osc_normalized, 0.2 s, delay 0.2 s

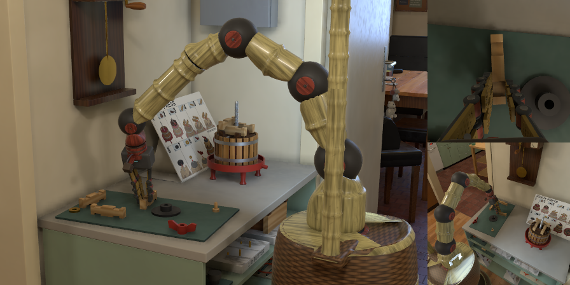R 659 40 48, 10 -33 -94, -96 -29 0, 19. Base. Camera -570 1663 715, 50 -83 -24, -86 -52 0

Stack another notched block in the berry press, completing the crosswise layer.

[-0.075, -0.217, 0.169, -0.003, -0.002, -0.030, 0.99, 0.000, 0.000, 0.000]
